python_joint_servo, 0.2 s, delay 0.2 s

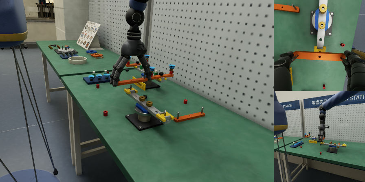R joints 97 52 -115 128 -72 -10 -19, 565 -281 149, 1 -1 -100, -100 -3 -1, 152, tips 0 -93 176, 15 89 178, -15 89 178. Torso joints 836. Base. Camera 152 -1046 446, 46 80 -38, 88 -48 6
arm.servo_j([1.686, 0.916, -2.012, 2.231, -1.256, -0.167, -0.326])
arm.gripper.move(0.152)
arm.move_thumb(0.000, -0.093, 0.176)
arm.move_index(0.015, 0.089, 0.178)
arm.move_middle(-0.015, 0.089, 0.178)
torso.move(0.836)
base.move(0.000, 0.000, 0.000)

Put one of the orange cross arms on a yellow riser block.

arm.servo_j([1.680, 0.915, -2.013, 2.229, -1.252, -0.173, -0.327])
arm.gripper.move(0.144)
arm.move_thumb(0.000, -0.073, 0.182)
arm.move_index(0.015, 0.068, 0.184)
arm.move_middle(-0.015, 0.072, 0.183)
